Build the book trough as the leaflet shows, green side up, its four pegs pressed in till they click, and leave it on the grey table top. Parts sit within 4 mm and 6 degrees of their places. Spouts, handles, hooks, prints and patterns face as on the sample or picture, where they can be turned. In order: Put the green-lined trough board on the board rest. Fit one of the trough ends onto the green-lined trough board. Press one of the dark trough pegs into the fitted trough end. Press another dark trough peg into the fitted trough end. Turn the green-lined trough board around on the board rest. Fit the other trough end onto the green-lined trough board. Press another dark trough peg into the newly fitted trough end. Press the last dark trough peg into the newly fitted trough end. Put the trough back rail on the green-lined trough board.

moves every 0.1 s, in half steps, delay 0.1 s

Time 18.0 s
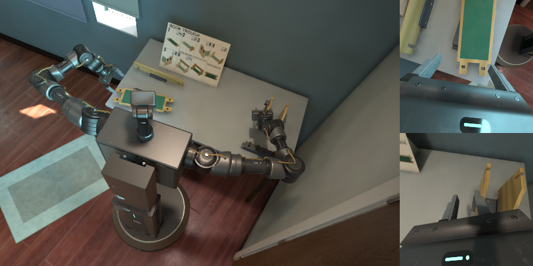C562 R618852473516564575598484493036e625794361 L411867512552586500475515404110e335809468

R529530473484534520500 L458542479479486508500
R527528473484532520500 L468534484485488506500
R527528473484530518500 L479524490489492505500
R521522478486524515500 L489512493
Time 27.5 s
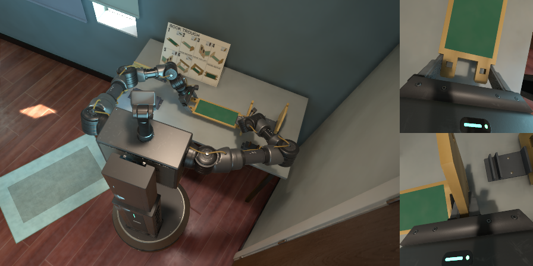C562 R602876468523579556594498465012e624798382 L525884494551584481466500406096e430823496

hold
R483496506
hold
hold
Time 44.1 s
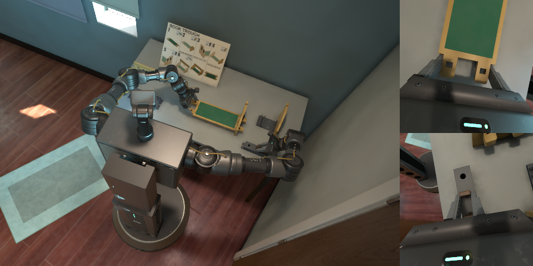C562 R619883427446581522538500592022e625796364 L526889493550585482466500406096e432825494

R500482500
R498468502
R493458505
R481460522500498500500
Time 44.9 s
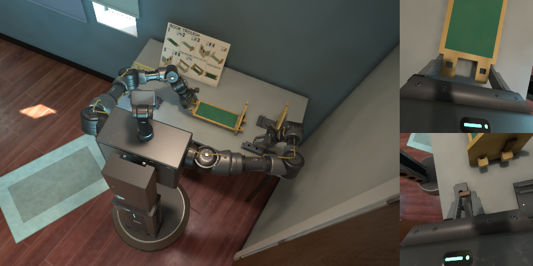C562 R612873437446581522537500593022e625794366 L526889493550585482466500406096e432825494

R440492584502498504500e497498562
R443494580e495500562
R450500569502498502500
R464502550502498502500
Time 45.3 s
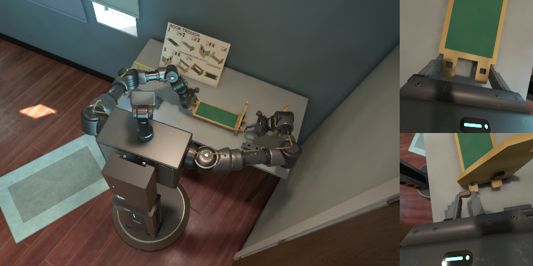C562 R600872453444580521535500594022e624794378 L526889493550585482466500406096e432826494

R479502530
R491500513
hold
hold
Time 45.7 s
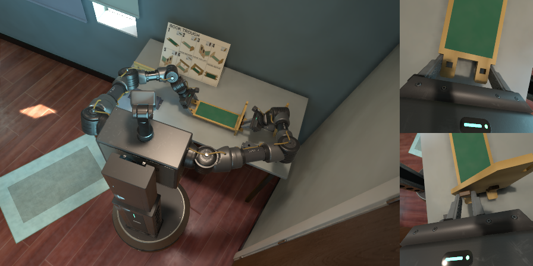C562 R596872458443579521535500594022e623795385 L526889493550585482466500406096e432826494

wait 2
R498502500
R496504502
R492510503
R490514503498500498500
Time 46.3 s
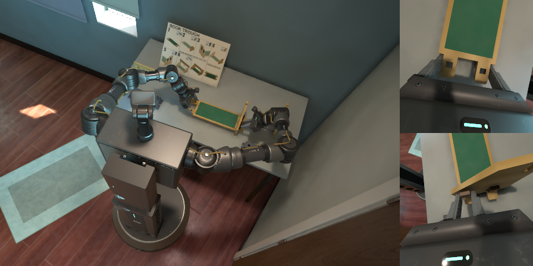C562 R596873459443579521535500594022e623795385 L526889493550585482466500406096e432826494

R492522501
R496528502498498496500
R498532500
R500530500498500496500
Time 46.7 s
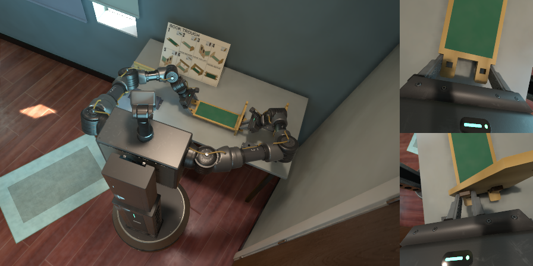C562 R595877459444581520534500594022e623796386 L526889493550585482466501406096e432826494

R500536498
R500532498
R500536498
R500536498
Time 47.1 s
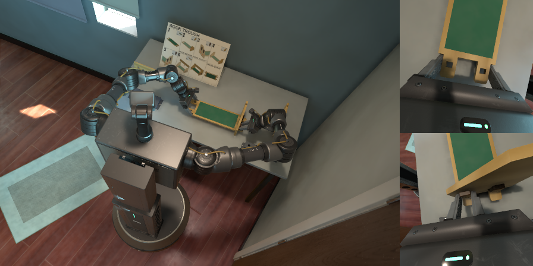C562 R595880459444581521534499594022e623798387 L526889493550585483466501406096e432826494

R500516498
R500504498
R500502498
hold
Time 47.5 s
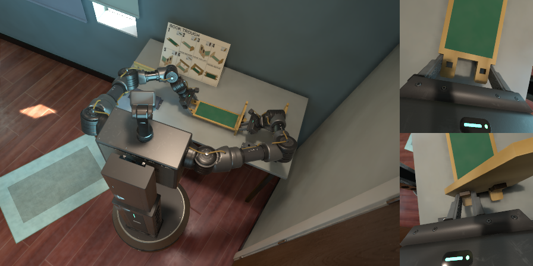C562 R595881459445581520534500594022e623799387 L526889493550585482466500406096e432826494

hold
R500502498498500498514
hold
hold
hold
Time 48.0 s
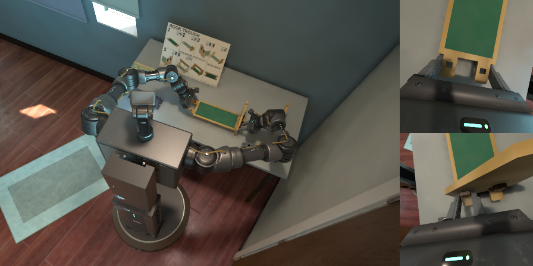C562 R595882459446581520534500594032e623799387 L526889493550585482466500406096e432826494

R500498498
R506490497
R513480495
R521470494500504500500
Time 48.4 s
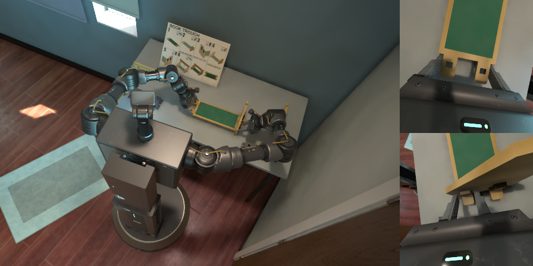C562 R596881459446582520534500594036e623798387 L526889493550585482466500406096e432826494

R527462493500510500500 L500498500
R531464493500518500500 L500490500
R528472497500524500500 L498480500
R528478501500530500500 L492466501
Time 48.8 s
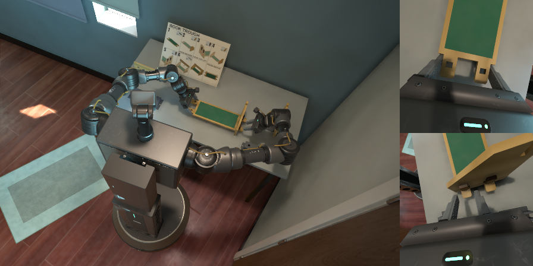C562 R601874457448582524542500591036e624796383 L526888493550585482466500406096e432826494

R526482501500534500500 L481458506499502494500
R524484501502534500500 L456462515e445482522
R524484501502534500500 L427476524e419492523
R524484503500534500500 L402488531497500492500e399504519
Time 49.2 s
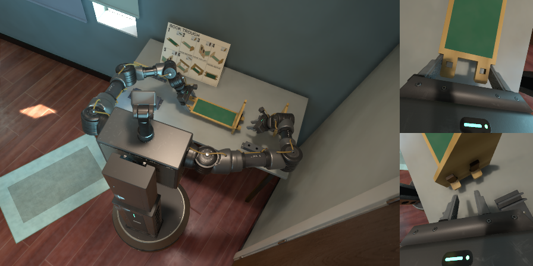C562 R607871458454581536562500579036e625796375 L520882495548586482465501406096e428821497

R524484503500534500500 L391496536497502492500
R526484503500534500500 L387498538497502492500
R528484501500534500500 L389498536497502494500
R530486499500534500500 L390498534497502494500
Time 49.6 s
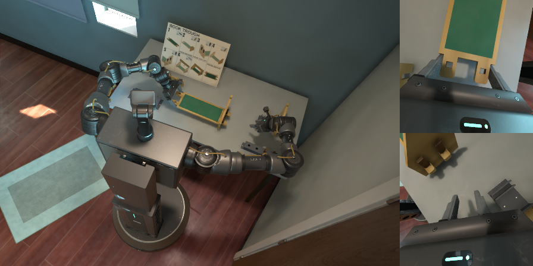C562 R612868459464582545579500562036e625795368 L498882502549585481463501407096e408821499

R530488499502534500500 L391500536497502494500
R532488500500534500500 L389500538
R536488498500536498500 L389498538499500494500
R538488498500534498500 L389498536499500494500
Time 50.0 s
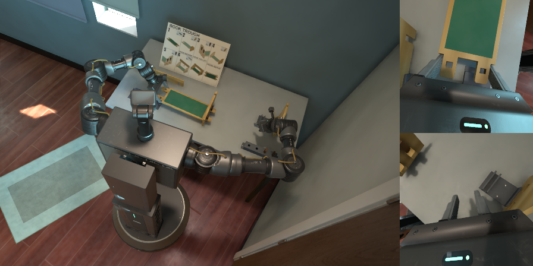C562 R618865459476582552591500542036e625795362 L476882509549584479461500408096e389820498

R543490497500534500500 L389498536497502494500
R545490497500534500500 L389498536497502494500
R547492497500534500500 L391498538
R547492495502534500500 L389500538499500494500
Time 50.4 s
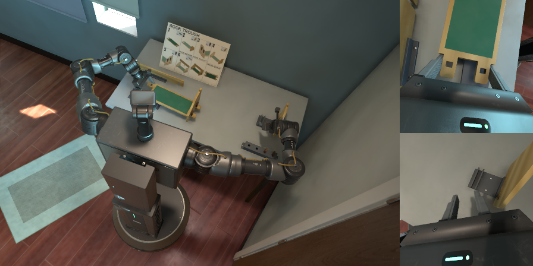C562 R627863458489582557598500519036e624795359 L454882516550584478458501409096e374817494

R547492495502534500500 L391498536e445476484
R549494493500536498500 L391500536497500494500e453466487
R549494493500534498500 L398502535496500496500e465466488
R549494493500534500500 L414510529498500496500e477480493
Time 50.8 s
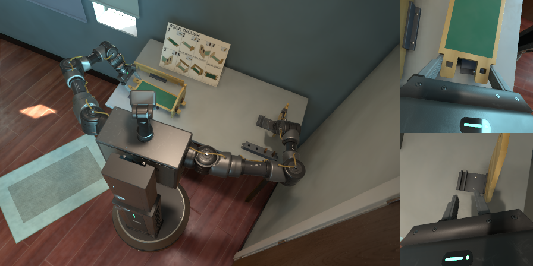C562 R637862458503581558600500495036e624795357 L431883524550583476457501410096e363812491

R549492495500534500500 L437520521
R547492495500534500500 L460530512
R543492495500530500500e503492508 L477534506
R535496496500524500500 L488528503
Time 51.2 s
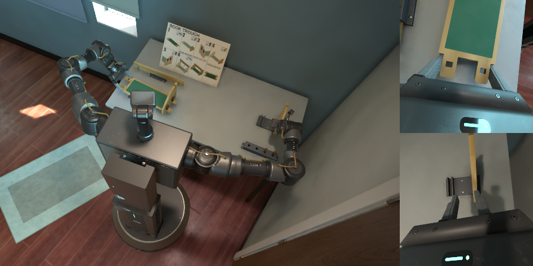C562 R646860457517581556596500472036e624795358 L420888527551583476457501410096e360810490

R523496496500516498500 L492520503500500500500
R510500497 L494512501
hold
R500500500500500500500
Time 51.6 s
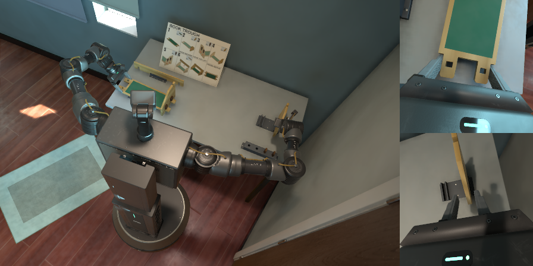C562 R650860456522581554593499463036e624794359 L418891528553581475457501410096e362812490

hold
hold
L500502500501502506513
hold
hold
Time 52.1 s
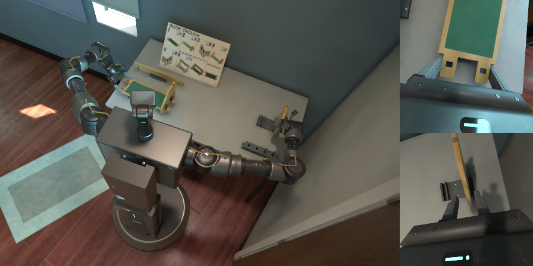C562 R650860456522581554593499463036e624794359 L418891528552582476457501410096e362812490

hold
L500500500502500502500
hold
L496494502
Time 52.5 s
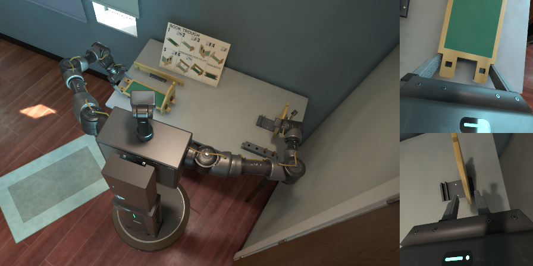C562 R650860456522581554593499463036e624794359 L418892528551583476457501410109e362811490

L491484505
L489470507502504500500
L491456505506508501500
L506450501510514503500e492460503
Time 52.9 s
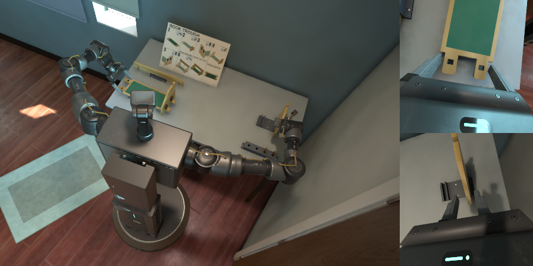C562 R650860456522581554593499463036e624794359 L417888529550583476455501411109e361810490

L529452495515520506500e497460506
L550458487519526506500
L561462481521530506500
L567464479523532507500
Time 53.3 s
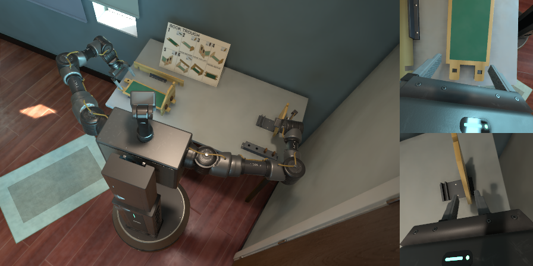C562 R650860456522581554593499463036e624795359 L423878527544587479442509419109e360803491

L567466479523532509500
L568466481523534509460e540468519
L568466481523534507460e542454521
L569466479523534507460
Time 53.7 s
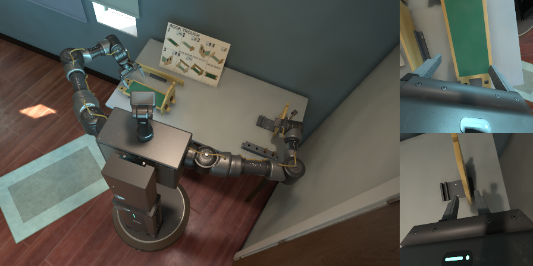C562 R650860456522581554593499463036e624794359 L437872524534593485425517436109e366798494

L565468477523532507460
L563470475523532509460e550464518
Re500496502 L557474474523532509462e553456514
L556478470523532507500e551458512
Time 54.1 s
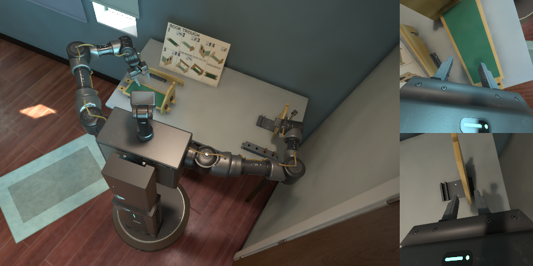C562 R650860456522581554593499463036e624794359 L450865519526596493412521458052e375790498

L552480468523532507500
L548484463523532507500
L545486461523532507500
L543488458523534507500
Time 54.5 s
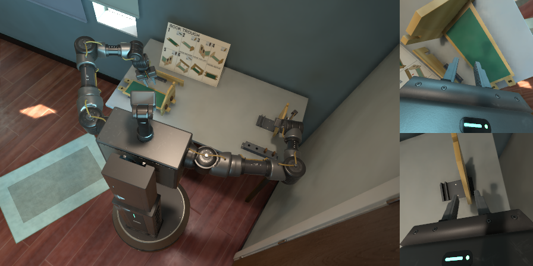C562 R650860456522581554593499463036e624793359 L460862512521598504404521483036e385783501

L539492458523532509500e556466504
L537494454523532509500e564458501
L537494454523532507500e564462499
L537494454523534507500e569472498
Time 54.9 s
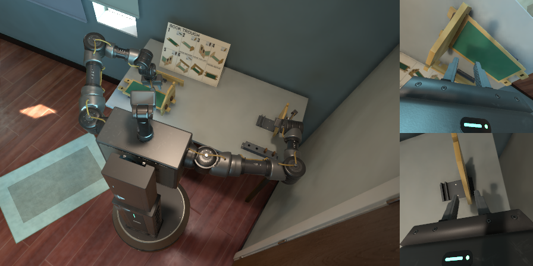C562 R650860456522581554593499463036e624793359 L468860504518597516402517508036e397777502

L537494454523534509500e577462492
L537492456521532508500e584454485
L537494456521530506500e584462483
L532494461519526506500e574472484
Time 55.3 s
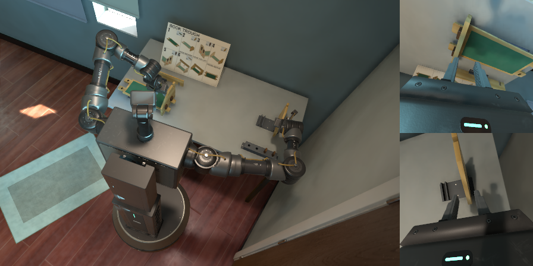C562 R650860456522581554593499463036e624794359 L476859495517595527406508532036e412769500

L521496472514518504500e556478484
L510498485508510503500e534482488
hold
L500500500
